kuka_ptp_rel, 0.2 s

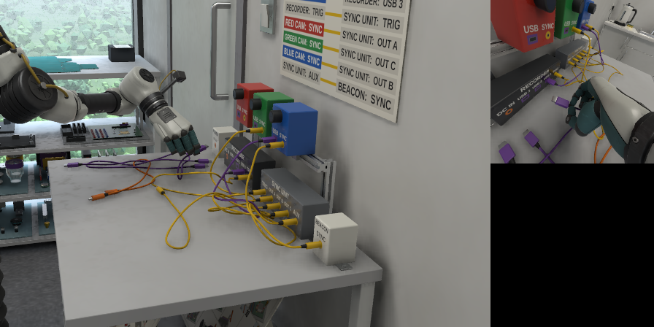R joints 0 29 82 -18 -90 132, 345 -571 61, 27 -30 -91, -58 -81 9, 0, tips 18 38 107, 19 53 108, 6 43 70, -10 41 62, -22 39 56. Torso joints 440. Base. Camera -856 -1208 494, 88 36 -31, 39 -92 3

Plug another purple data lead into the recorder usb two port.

PTP_REL {A1 7.72, A2 -1.02, A3 -14.23, A4 0.61, A5 2.75, A6 6.82}
SET_thumb({thumb_x 0.2, thumb_y 1.8, thumb_z -0.9})
SET_index({index_x 0.3, index_y -1.8, index_z -0.7})
